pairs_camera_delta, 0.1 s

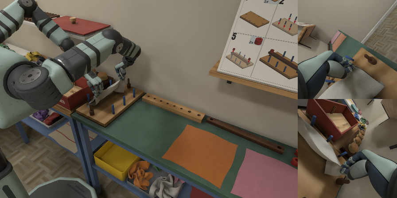R -158 -120 1160, 3 83 56, -83 -29 47, 0, tips 13 30 104, 18 39 104, 6 39 105, -11 38 103. L -267 -24 1023, 3 84 54, -83 -28 48, 0, tips 14 -39 102, 20 -46 107, 4 -43 104, -11 -38 102. Base. Camera 694, 2 -81 -58

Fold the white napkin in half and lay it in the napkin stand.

R: position x=+8 y=+9 z=+1 rotation rx=-0.4 ry=+0.6 rz=-0.8 thumb thumb_x=+3 thumb_y=+22 thumb_z=-9 index index_x=-2 index_y=-15 index_z=-8 middle middle_x=-2 middle_y=-7 middle_z=-4 ring ring_x=+0 ring_y=+1 ring_z=+0 | L: position x=+8 y=+9 z=+0 rotation rx=-0.3 ry=+0.5 rz=-0.7 thumb thumb_x=+2 thumb_y=-16 thumb_z=-8 index index_x=-4 index_y=+21 index_z=-9 middle middle_x=+0 middle_y=+6 middle_z=-4 ring ring_x=+0 ring_y=+0 ring_z=+0 | base forward=+0 left=+0 turn_left=+0.0
